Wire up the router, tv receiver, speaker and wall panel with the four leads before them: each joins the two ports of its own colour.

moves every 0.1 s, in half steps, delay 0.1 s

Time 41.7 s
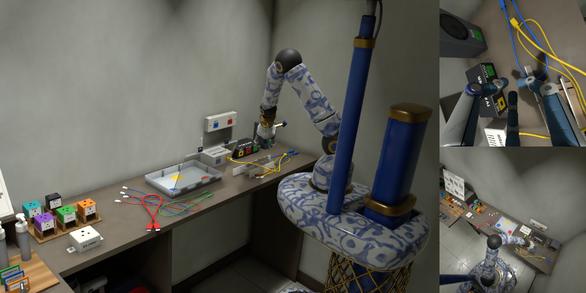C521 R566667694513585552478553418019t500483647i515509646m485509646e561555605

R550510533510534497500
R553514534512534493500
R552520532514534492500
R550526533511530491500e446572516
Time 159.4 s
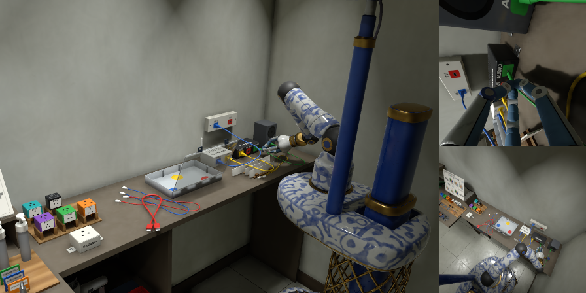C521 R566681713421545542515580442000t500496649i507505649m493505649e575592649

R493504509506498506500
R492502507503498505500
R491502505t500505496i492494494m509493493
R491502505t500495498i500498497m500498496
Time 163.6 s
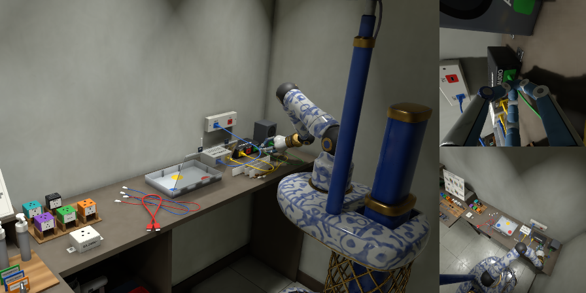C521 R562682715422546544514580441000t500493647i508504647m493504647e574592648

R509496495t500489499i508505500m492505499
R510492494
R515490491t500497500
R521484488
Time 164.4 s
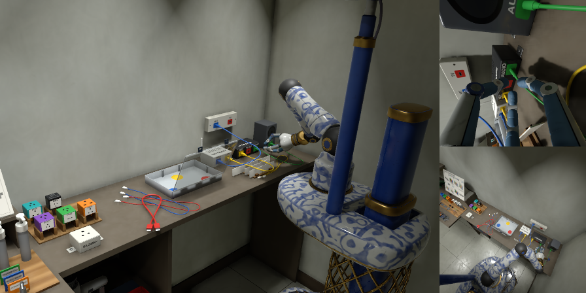C521 R568677712423546544514580441019t500483647i515509647m485509646e576588648

hold
R502494499499500498500
R512460500494496490500
R520420498491490482500e489440467
R522400489498482478500e490434460
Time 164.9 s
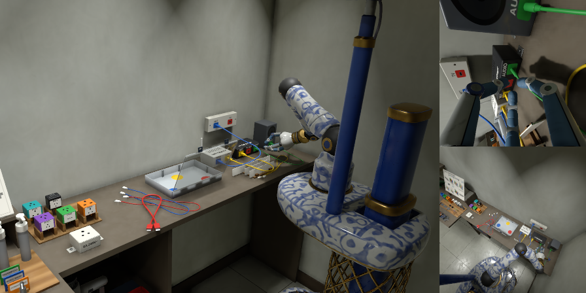C521 R570672712424551541519577439019t500483647i515509647m485509646e575581644

R518398483506476478500e496436458
R509404476510472482500
R501410471514468485500
R497420467516468488500
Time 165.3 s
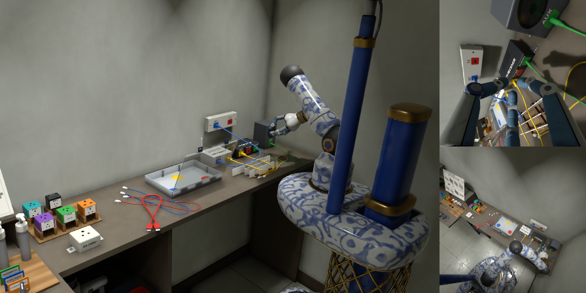C521 R573650707426561530541575449019t500483647i515509647m485509646e574567635

R493424465517466490500
R488430461517466490500e498464462
R483434456515466491500
R477434453514466492500
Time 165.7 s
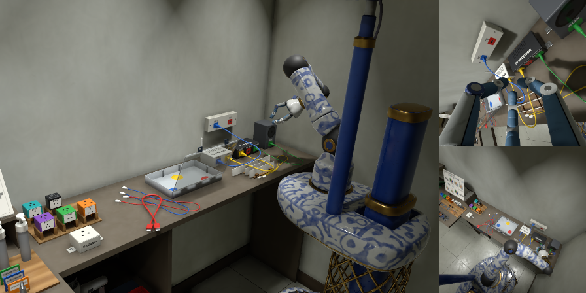C521 R571634699426564520558576471019t500483647i515509647m485509646e574558625

R474434448512464493500
R465436442509462495500
R456438435505462497500e499466447
R450442428502464496500e497468441
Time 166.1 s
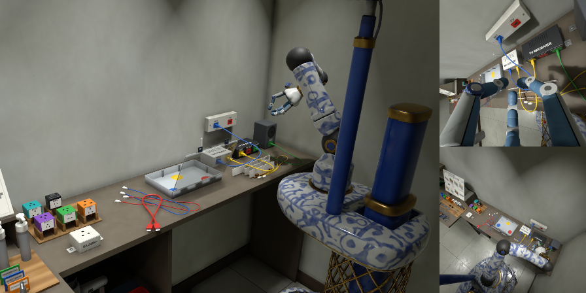C521 R565620687426567505567574494019t500483647i515509647m485509646e575550614

R442448423501466495500e500468437
R438458423500470496500e501472436
R432466422499470494500e504476437
R430474423500470493500e505480439
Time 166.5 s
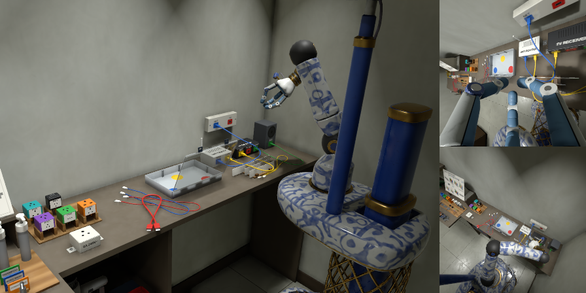C521 R552610669429570489569572511019t500483647i515509647m485509646e575543599

R428478422501472495500e505482441
R425484421500472493500e503486447
R425490421502472492500e502490452
R423494422503472493500e498494457
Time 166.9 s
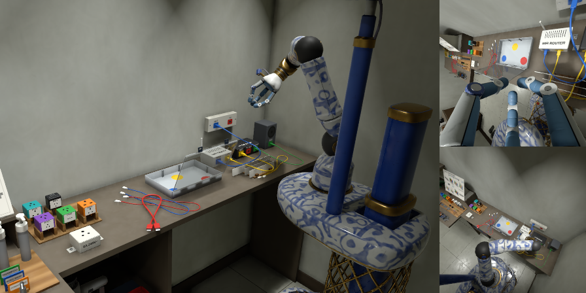C521 R536605652438574475569567528019t500483647i515509647m485509646e576540586

R424496424503472493500e494500462
R424500424503472493500e488504468
R424504424503472493500e482508469
R423506425505472492500e474510472
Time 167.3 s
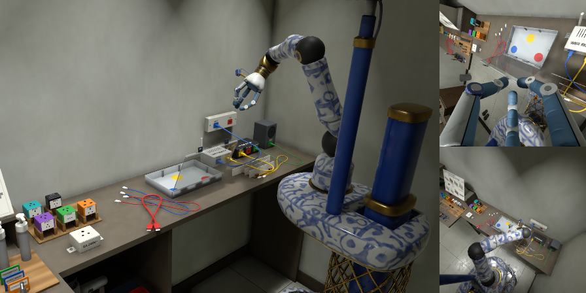C521 R519605634449579466565562544019t500483647i515509647m485509646e573540578

R423508425506470494500e470514474
R423510425506470494500e465518477
R426512428506472494500e463522478
R434512437505474497500e465522481
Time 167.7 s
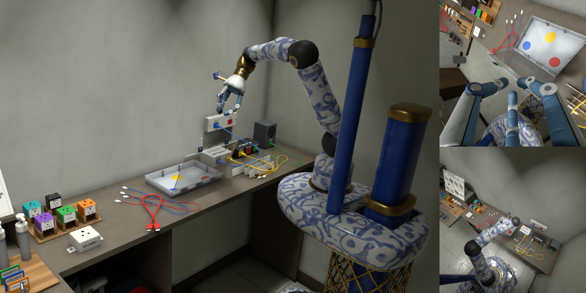C521 R502607618462583459557555561019t500483647i515509647m485509646e566544573

R450510451503480498500e471520487
R473506474502488499500
R492502491
hold
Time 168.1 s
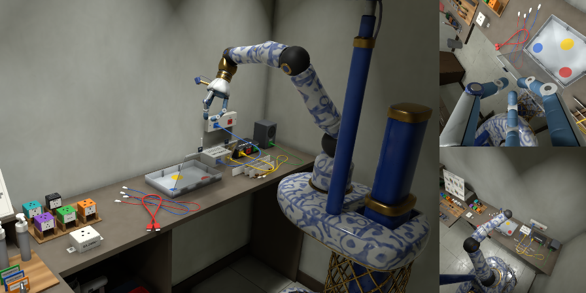C521 R493610609470585457549552569019t500483647i515509647m485509646e561547571

hold
hold
B500504500
B499511500
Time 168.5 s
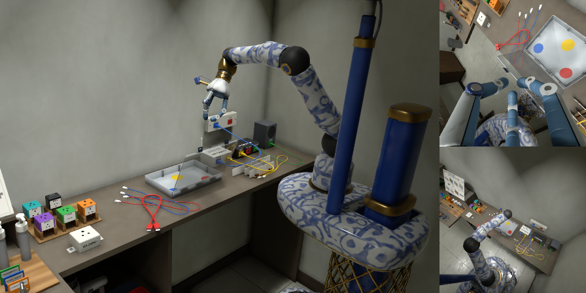C521 R493610608469585457549553569019t500483647i515509647m485509646e561547571

B498519500
B498526500
B498532500
B497537500
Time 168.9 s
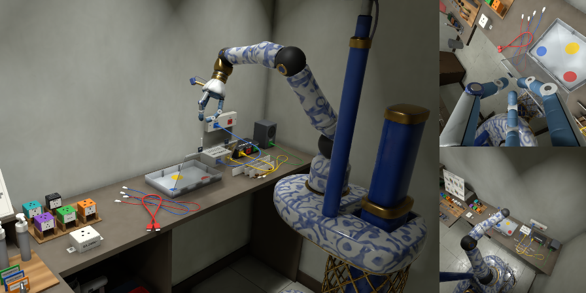C521 R487609602469585457549553569019t500483647i515509647m485509646e553547563

B496541501
B496543501
B497543500
B497542500
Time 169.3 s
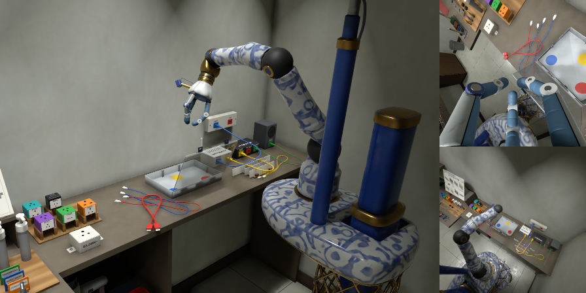C521 R473609589469585457549553569019t500483647i515509647m485509646e540547550

B497540500
B497536500
B497531500
B498525501
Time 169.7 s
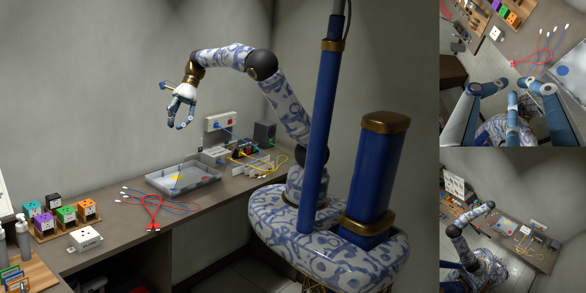C521 R461610577469585457549553569019t500483647i515509647m485509646e529547538

B498518500
B499510500
hold
hold
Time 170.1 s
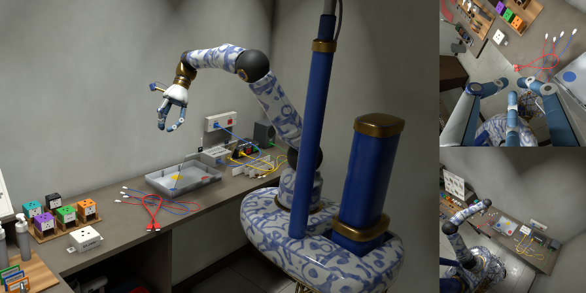C521 R456610572469585457549553569019t500483647i515509647m485509646e525547535

R484534481498496492500
R470572462493494485500
R464592459491492482500
R470596465493492481500e436558499
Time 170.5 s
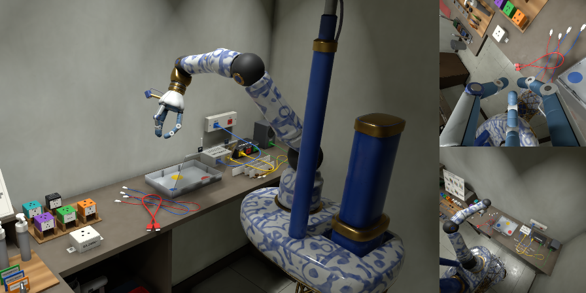C521 R452620567477585453551551569019t500483647i515509647m485509646e516554534

R474600469492492479500e434568502
R475604470491490477500e436574510
R479606477491490477500e439578518
R481606481491490477500e443584522
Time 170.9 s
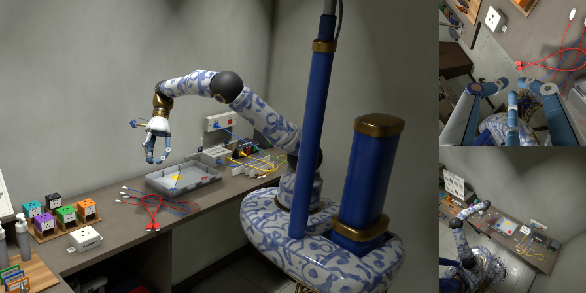C521 R447643560496584447554547570019t500483647i515509647m485509646e502570536

R485606483490492480500e450588525
R487608487490492480500
R490596492492494484500
R494578494496496489500
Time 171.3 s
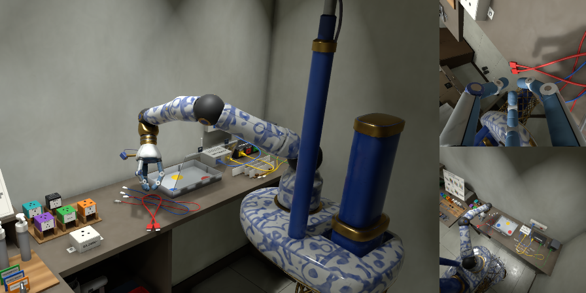C521 R445666556514579441557543570019t500483647i515509647m485509646e493590543

R498544497499498494500
R499514498
hold
hold
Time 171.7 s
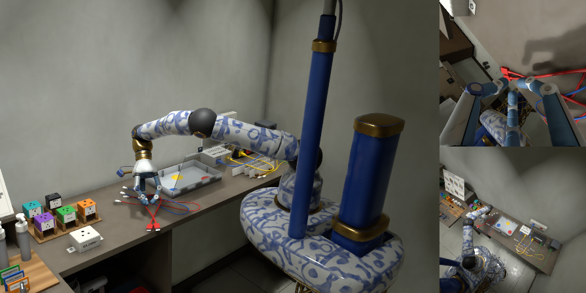C521 R444675556518578440558541571019t500483647i515509647m485509646e491595545

hold
hold
R498498501
hold
hold
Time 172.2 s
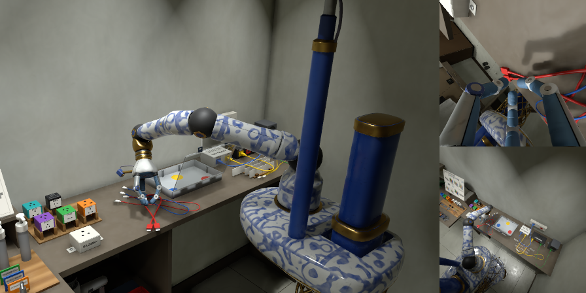C521 R444674556518578440558541571019t500483647i515509647m485509646e491595545

hold
R501522497
R501542495
R502542496
R502532499
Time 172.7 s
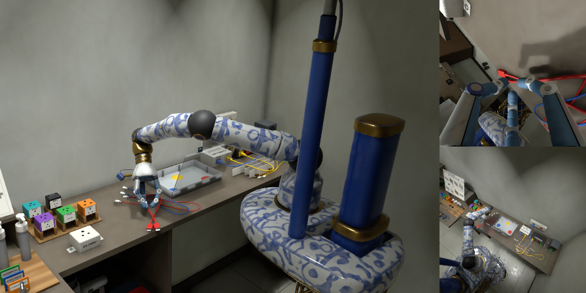C521 R444680555518578440558541571019t500483647i515509647m485509646e490599545

R500520500
R500510500
R506504506
R511502514
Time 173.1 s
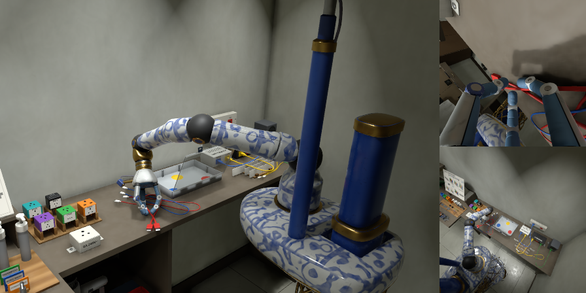C521 R444684555518578440557541571019t500483647i515509647m485509646e490600545

R514500520
R516498519
R515498517
R512500516
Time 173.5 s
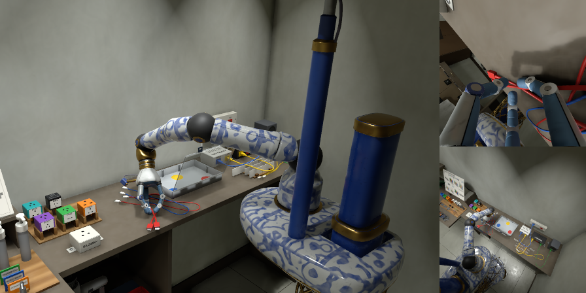C521 R448684559518578440558541571019t500483647i515509647m485509646e490599547

R510500513500498500500
R507498508
R502496503
R500492500
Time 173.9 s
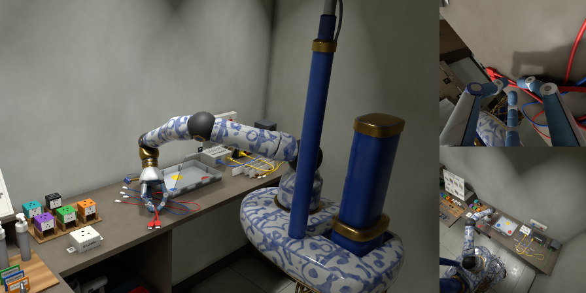C521 R449684561518578440557541571019t500483647i515509647m485509646e490599547

R499482498
R497472495499498503500
R497472495495490510500e503486493
R501476495491480517500
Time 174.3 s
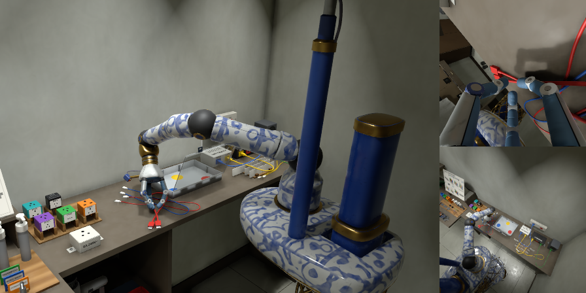C521 R449680561517578440555543572019t500483647i515509647m485509646e491596547

R501484490490474522500
R501488486488474523500
R500494484490474522500
R500496484490474522500
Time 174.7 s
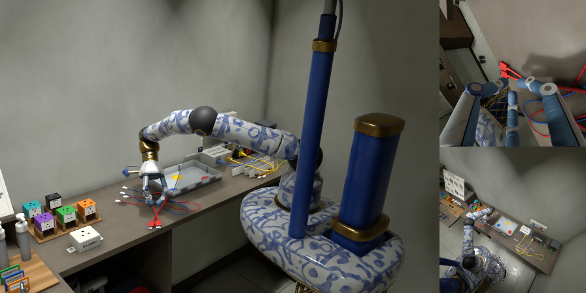C521 R449676558516576437533556576019t500483647i515509647m485509646e492593546

R499498482490476522500
R499502482490476522500
R499502482489474521500
R498502480489474521500
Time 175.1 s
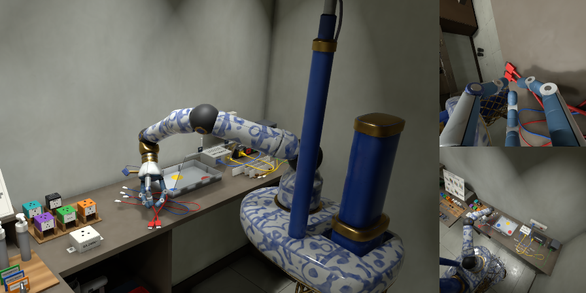C521 R449676554516574434507565575019t500483647i515509647m485509646e492593546

R498504480490476522500
R498504480490476522500
R498502489494486513500
R501500497498496504500
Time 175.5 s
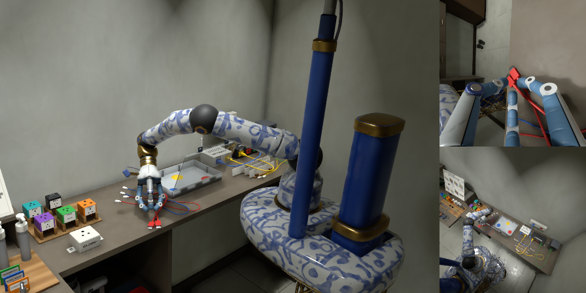C521 R448677550517571432483570569019t500483647i515509647m485509646e492593546

hold
hold
R499498526505494501500
R501498553511488503500
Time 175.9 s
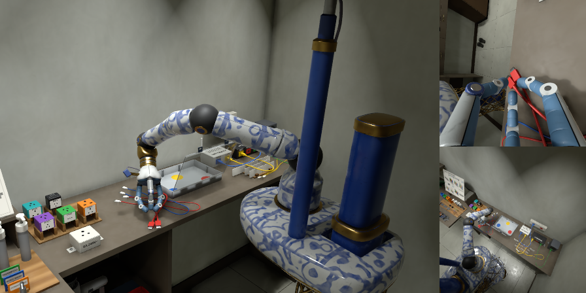C521 R448677550517571432482570569019t500483647i515509647m485509646e492593546

R503502563515488502500
R502508562516488504500
R501520556512490504500
R500530547507494503500
